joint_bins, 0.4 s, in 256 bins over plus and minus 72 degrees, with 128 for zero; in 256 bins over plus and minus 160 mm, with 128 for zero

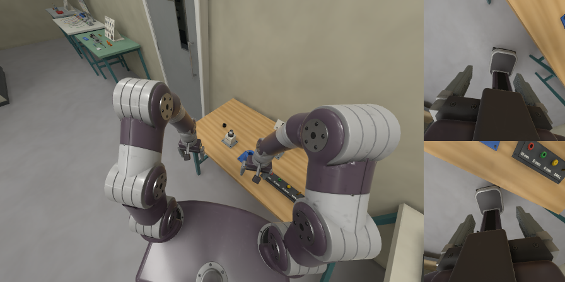R joints -14 10 20 126 0 24 14, 324 -121 253, 0 0 -100, 0 -100 0, 94. L joints -1 13 21 118 0 28 0, 365 187 253, 0 0 -100, 0 -100 0, 94. Torso joints 859. Base. Camera 7 16 878, 60 12 -79, 19 -98 0

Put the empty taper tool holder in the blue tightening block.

128 127 128 129 128 128 128 255 128 127 128 129 128 128 128 255 128 188 123 119
